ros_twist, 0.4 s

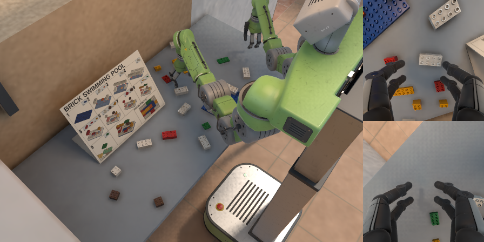R 473 -503 70, 0 0 -100, -77 63 0, 45, tips 18 -31 147, 18 30 147, -18 31 147, -18 -31 147. L 571 -66 72, -2 0 -100, 51 86 -1, 76, tips 18 46 146, 18 -46 147, -18 -46 146, -18 46 146. Base. Camera -89 746 1249, 36 -43 -82, -77 -64 0

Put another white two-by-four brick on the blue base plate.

right_twist: {linear: {x: 0.000, y: 0.000, z: 0.000}, angular: {x: 0.00, y: 0.00, z: 0.00}}
right_gripper: {position: 0.045}
right_thumb: {thumb_x: 0.000, thumb_y: 0.000, thumb_z: 0.000}
right_index: {index_x: 0.000, index_y: 0.000, index_z: 0.000}
right_middle: {middle_x: 0.000, middle_y: 0.000, middle_z: 0.000}
right_ring: {ring_x: 0.000, ring_y: 0.000, ring_z: 0.000}
left_twist: {linear: {x: 0.033, y: 0.027, z: -0.016}, angular: {x: 0.01, y: -0.01, z: -0.11}}
left_gripper: {position: 0.076}
left_thumb: {thumb_x: 0.000, thumb_y: 0.000, thumb_z: 0.000}
left_index: {index_x: 0.000, index_y: 0.000, index_z: 0.000}
left_middle: {middle_x: 0.000, middle_y: 0.000, middle_z: 0.000}
left_ring: {ring_x: 0.000, ring_y: 0.000, ring_z: 0.000}
cmd_vel: {linear: {x: 0.000, y: 0.000}, angular: {z: 0.000}}
